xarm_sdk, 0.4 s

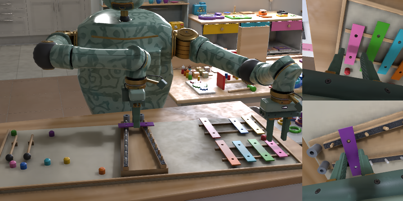R 490 33 926, 1 0 -100, 100 7 0, 26. L 603 459 918, -2 0 -100, 10 -99 0, 36. Base. Camera 1719 7 1456, -94 6 -35, 6 100 0
right.set_servo_cartesian([489.8, 33.2, 926.5, 179.7, 0.1, 94.0])
right.set_gripper_position(199)
left.set_servo_cartesian([603.5, 459.4, 917.8, -180.0, 0.9, 5.9])
left.set_gripper_position(278)
base.move(0.0, 0.0, 0.0)

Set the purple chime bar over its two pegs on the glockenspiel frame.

right.set_servo_cartesian([489.9, 33.7, 916.5, 179.7, 0.1, 94.0])
right.set_gripper_position(106)
left.set_servo_cartesian([603.5, 459.3, 917.8, -179.9, 0.9, 5.9])
base.move(0.0, -0.1, 0.0)
